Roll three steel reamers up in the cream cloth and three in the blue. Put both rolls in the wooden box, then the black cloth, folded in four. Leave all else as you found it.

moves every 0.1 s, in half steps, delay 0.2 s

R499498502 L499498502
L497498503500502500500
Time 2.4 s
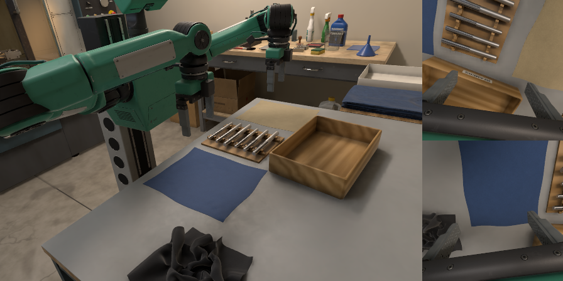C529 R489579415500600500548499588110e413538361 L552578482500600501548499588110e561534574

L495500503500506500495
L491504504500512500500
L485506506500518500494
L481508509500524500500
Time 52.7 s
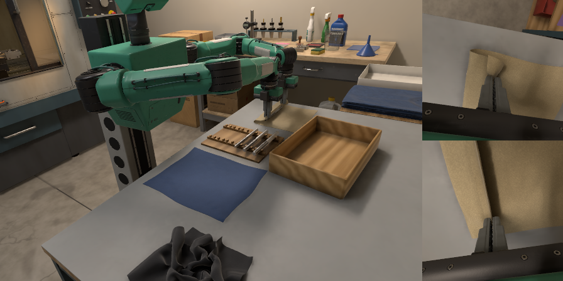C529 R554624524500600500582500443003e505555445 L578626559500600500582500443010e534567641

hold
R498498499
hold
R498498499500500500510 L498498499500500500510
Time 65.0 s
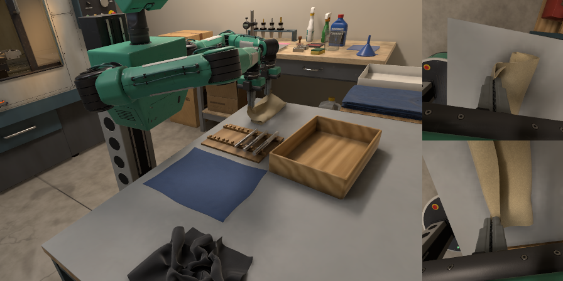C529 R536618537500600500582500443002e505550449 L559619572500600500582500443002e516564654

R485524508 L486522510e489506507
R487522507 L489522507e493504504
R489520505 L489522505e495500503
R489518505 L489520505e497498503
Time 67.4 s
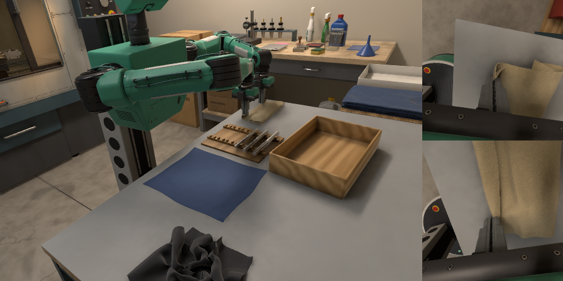C529 R532627540500600500582500443002e506554451 L555629575500600499582500443002e511564657

R500498498 L500496500
R500494498500500500506 L498494500500500500506
R500490498 L496492499
R498488499 L496490499
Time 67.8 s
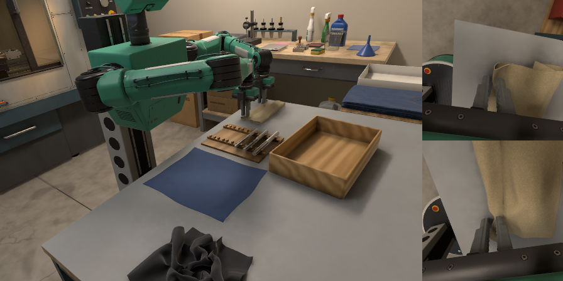C529 R532627540500600500582500443018e506554451 L555628575500600500582500443018e511564657

R496484501 L496484501
R496478501 L496476501
R496472501 L496470501
R498468499500500500503 L498468499500500500503
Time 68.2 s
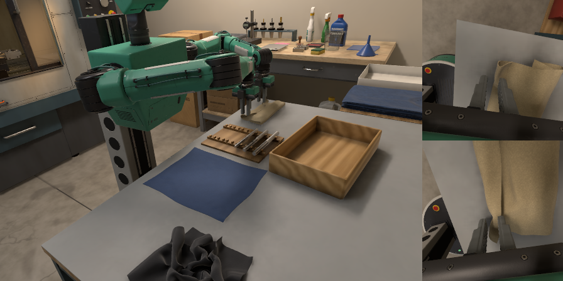C529 R532625540500600500582500443018e505553451 L555626575500600500582500443018e511564657

R498470499 L498472499
R498480499 L498480499
R498488500 L498488500
hold
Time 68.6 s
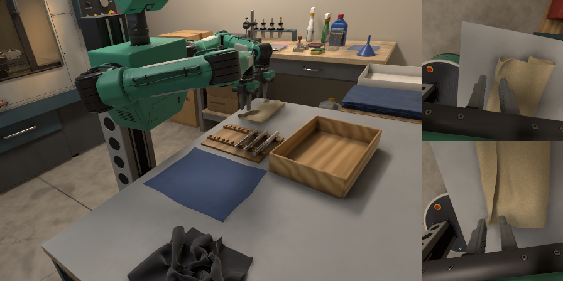C529 R531619540500600500582500443021e505550451 L555620575500600500582500443021e510564657

L498498499
hold
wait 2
R495494495 L498496499
R491488490 L500492498
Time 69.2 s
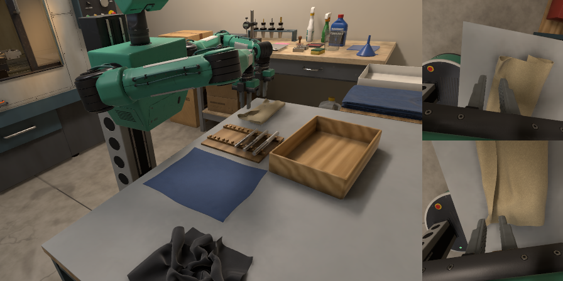C529 R532618540500600500582500443021e505550451 L555620575500600500582500443021e510564657

R490480482 L501488494
R486472475 L502484491
R481466463 L504482491
R479466454 L504480491500500500503
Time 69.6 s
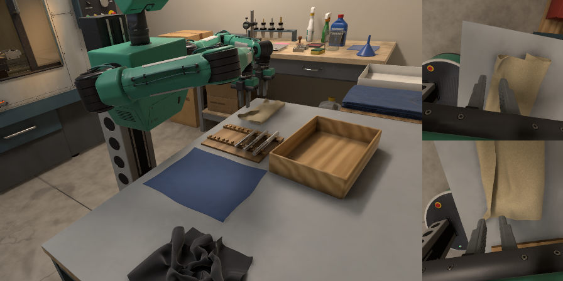C529 R530614536500600500582500443021e504547447 L555618574500600500582500443021e512564656

R477468440 L505478486
R477474427500502500504 L506478482500500498508
R479478419 L507482476
R478480415 L505486470502500500512
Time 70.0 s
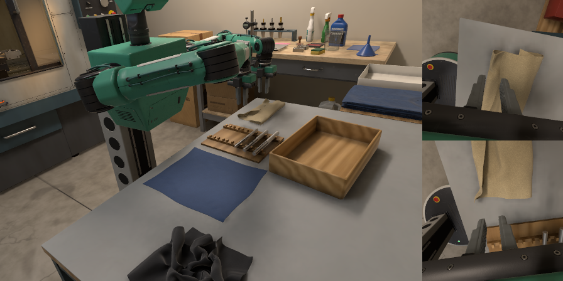C529 R526608524501600500582500442025e501543434 L557614572500600500582500443032e515564655

R479480412500502500500 L506488464
R479480410500502502505 L507488461500500500512
R477482411499502502500 L507488459
R477482411 L505490460500500500512
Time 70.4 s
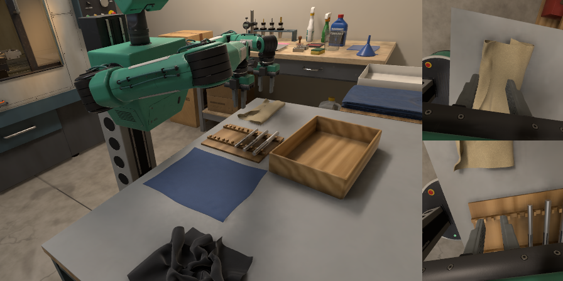C529 R521604503500600501581500441030e494541415 L559611563500600500582500443056e523565650

R479482412 L505490460
R479482412500502500504 L505488460500500500509
R479484421 L506488464
R482484432e455494449 L505490468500500500503e527492475
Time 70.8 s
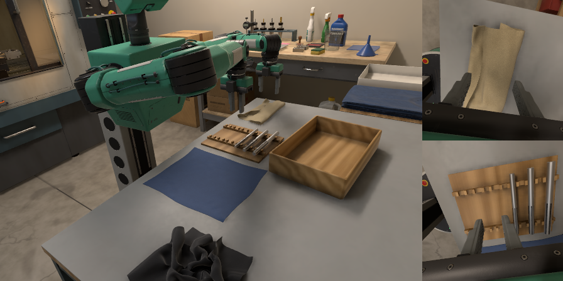C529 R518600486500600500580500440034e483540399 L561609556500600501582500443077e531565643

R487488454 L503494479
R491492471 L501496487
R495496487 L499498494
R497498497500502500500
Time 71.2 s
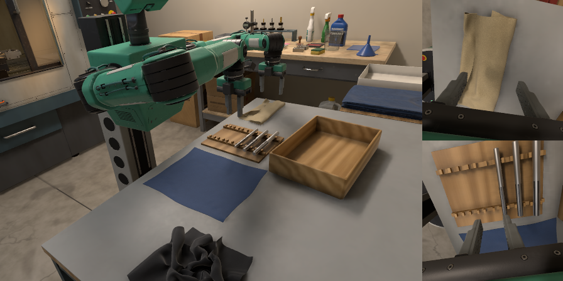C529 R515598475500600500580500440034e476539390 L562608551500600501582501443080e536564639

hold
hold
L495502497
L495510495500500498496
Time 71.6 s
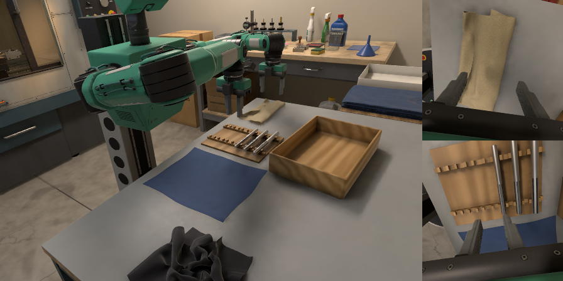C529 R515598475500600500580500440034e475539390 L562608551500600501582501443080e536564639

L494522493
L493532489500500500496
L490540486
L490542486
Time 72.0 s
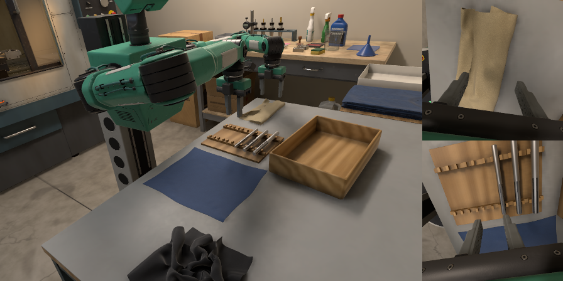C529 R515598475500600500580500440034e475539390 L561613549500600500582500443072e537565638

L491540488
L491536490
L494530493
L497524497
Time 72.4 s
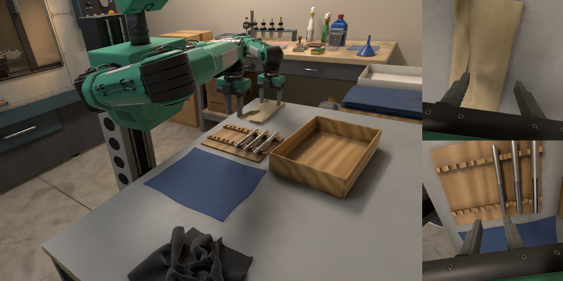C529 R515598475500600500580500440034e475539390 L560623546500600500582500443072e538567637

L498520499
L498520500
L498518500
L498514499
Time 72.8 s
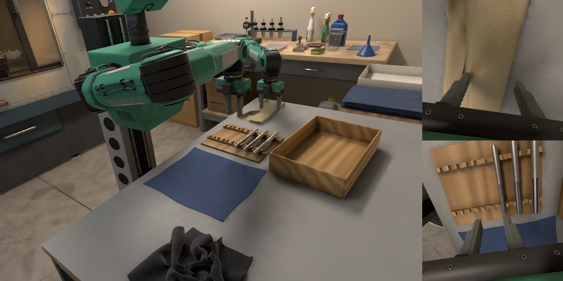C529 R515598475500600500580500440034e475539390 L560627546500600500582500443072e538569637

L498510499
R498498499
L498500500
hold
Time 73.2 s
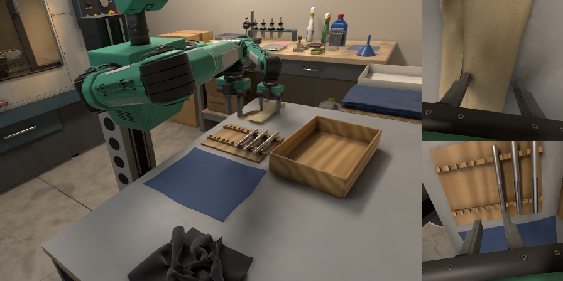C529 R515598475500600500580500440034e475539390 L560630546500600500582500443072e538569637

hold
hold
hold
L498498499500500500491
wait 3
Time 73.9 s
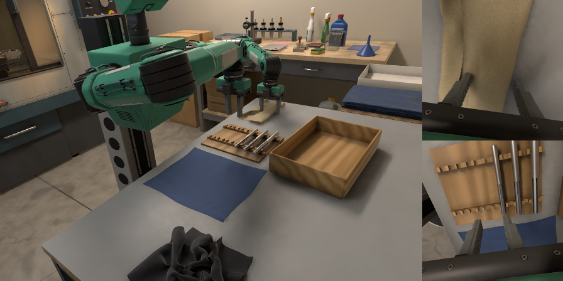C529 R515598475500600500580500440034e475539390 L560630546500600500582500443063e538569637

L498498500500500500493
hold
hold
hold
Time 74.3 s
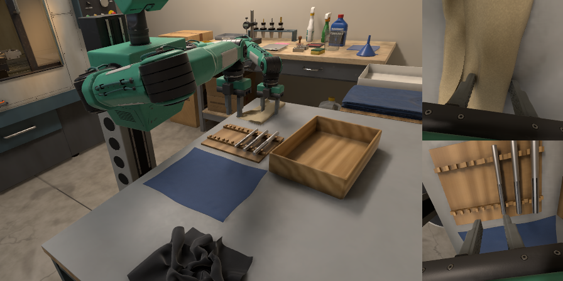C529 R515598475500600500580500440034e475539390 L560630546500600500582500443056e538569637

L498498499500500498493
hold
L498498499500500500500
hold
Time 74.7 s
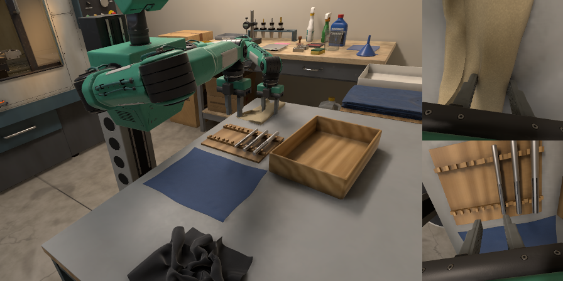C529 R515598475500600500580500440034e475539390 L560630546500600500582500443049e538569637

L498498499500500500490
L498498500500500500490
hold
hold
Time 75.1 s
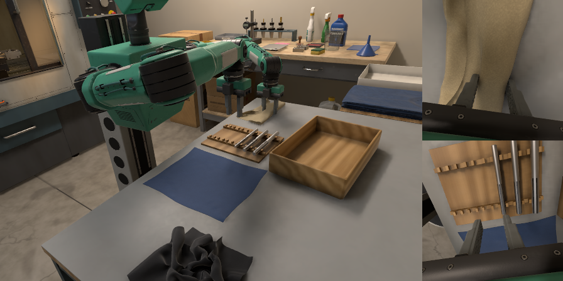C529 R515598475500600500580500440034e475539390 L560630546500600500582500443044e538569637

L498498499500500500490
hold
L498498499500500500490
hold
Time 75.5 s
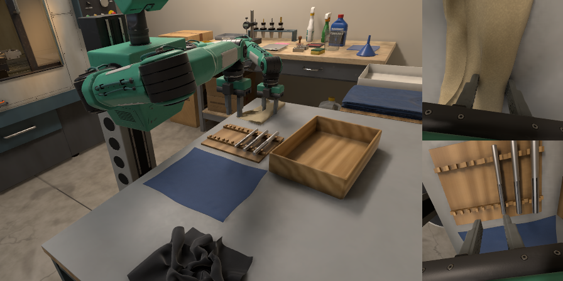C529 R515598475500600500580500440034e475539390 L560630546500600500582500443044e538569637

hold
L498498500500500498500
hold
hold
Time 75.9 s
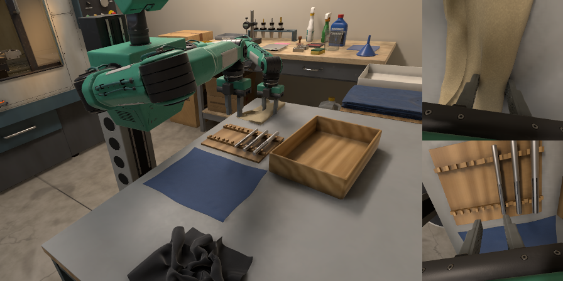C529 R515598475500600500580500440034e475539390 L560630546500600500582500443044e538569637

L498498499
hold
hold
hold
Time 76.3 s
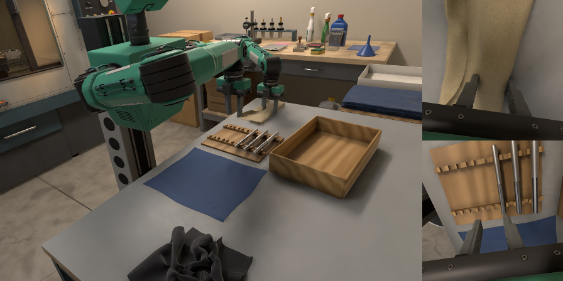C529 R515598475500600500580500440034e475539390 L560630546500600500582500443043e538569636

hold
hold
hold
hold
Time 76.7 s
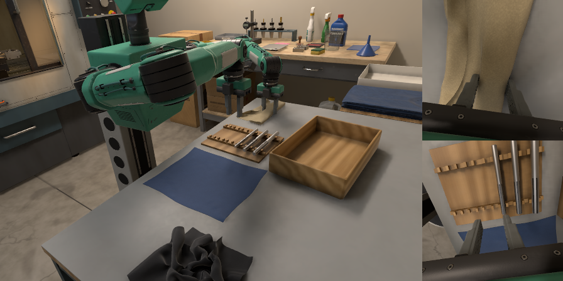C529 R515598475500600500580500440034e475539390 L560630546500600500582500443043e538569637

hold
hold
hold
hold
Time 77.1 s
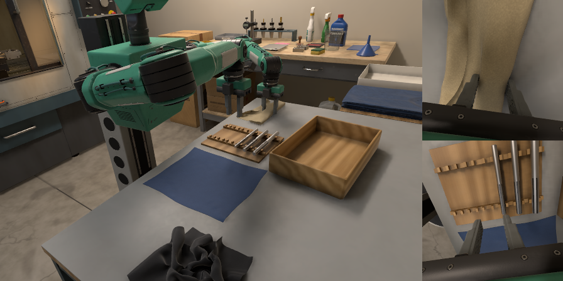C529 R515598475500600500580500440034e475539390 L560630546500600500582500443044e538569637

hold
L498496500
L498494499
L498492499
L500488498
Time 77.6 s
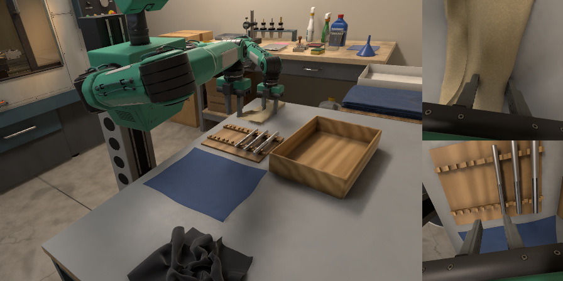C529 R515598475500600500580500440034e475539390 L560630546500600500582500443044e538569637

L500484498
L500482498
L500488498500500500490
L500490498500500500490
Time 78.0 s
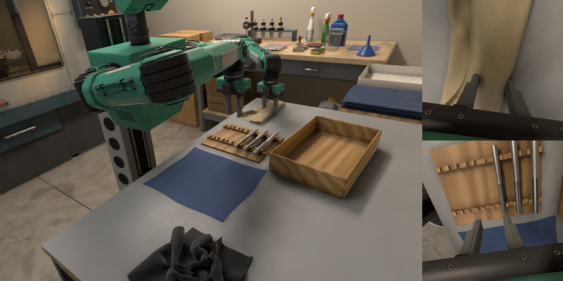C529 R515598475500600500580500440034e475539390 L560627546500600500582500443034e538569636

L498490499500500500490
L498492500500500498490
L498496500500500498490
L498498499500500500493
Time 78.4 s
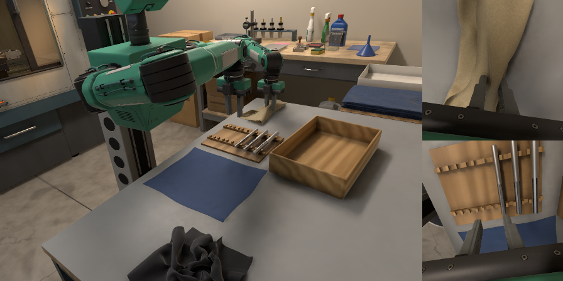C529 R515598475500600500580500440034e475539390 L560626546500600500582500443014e538569637

L498498499500500500495
hold
hold
hold
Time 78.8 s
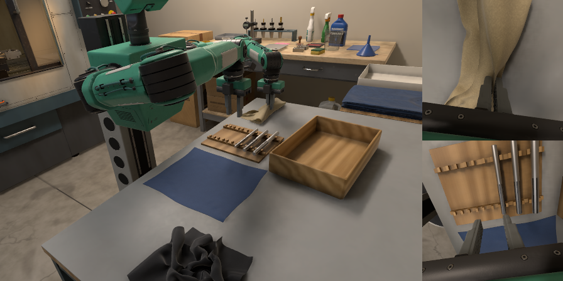C529 R515598475500600500580500440034e475539390 L560625546500600500582500443005e538569637

L498498499500500500490
hold
L500494498
L500492498
